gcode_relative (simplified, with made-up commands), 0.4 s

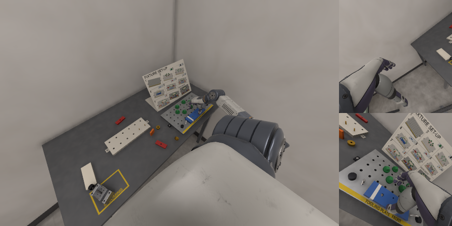R 368 -578 89, 0 1 -100, 100 4 0, 67, tips 15 5 124, 24 88 125, 6 88 125, -10 40 66, -21 39 60. L 331 511 484, 0 0 -100, -100 0 0, 96, tips 15 12 123, 21 -106 124, 4 -106 125, -13 -107 122, -28 -104 102. Base. Head -45 50. Camera 104 -55 721, 46 -45 -77, -71 -71 0

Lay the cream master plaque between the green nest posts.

T1 G91 G1 X37.4 Y88.9 Z5.8 A0.0 B-0.6 C9.5 S68.4
